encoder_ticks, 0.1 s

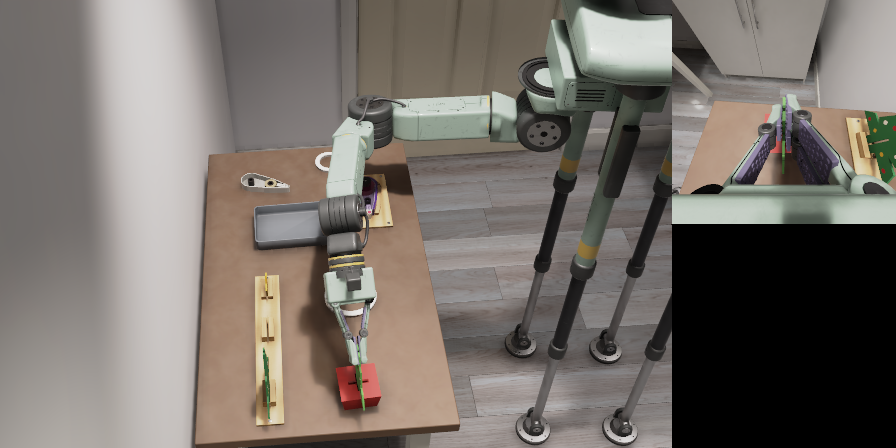R joints 4 87 -78 93 -80 52 -16, 592 550 921, -16 76 -63, 98 20 0, 2. Torso joints 599. Base. Camera 565 1381 2108, 5 -69 -72, -100 -6 -2
2092,3033,1156,3108,1136,2639,1864,2,599,0,0,2048

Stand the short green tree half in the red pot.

2089,3033,1156,3102,1141,2646,1855,18,599,0,0,2048
